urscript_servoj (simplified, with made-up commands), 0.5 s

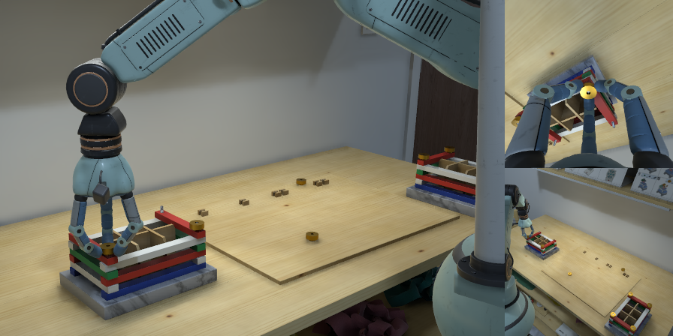R joints -44 51 72 -5 53 17, 439 431 111, 0 -1 -100, 87 49 -1, 20, tips 0 -19 146, 15 10 146, -15 10 146. Torso joints 308. Base. Camera -402 884 514, 71 -64 -28, -66 -75 1
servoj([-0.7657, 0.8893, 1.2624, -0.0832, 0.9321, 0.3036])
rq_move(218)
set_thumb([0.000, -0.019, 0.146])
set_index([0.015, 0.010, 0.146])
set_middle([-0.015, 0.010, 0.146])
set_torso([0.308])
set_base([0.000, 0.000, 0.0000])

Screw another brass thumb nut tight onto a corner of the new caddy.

servoj([-0.7651, 0.8874, 1.2669, -0.0775, 0.9292, 1.4833])
rq_move(245)
set_thumb([0.000, -0.012, 0.143])
set_index([0.006, 0.004, 0.141])
set_middle([-0.004, 0.000, 0.140])
set_base([0.000, 0.000, 0.0001])
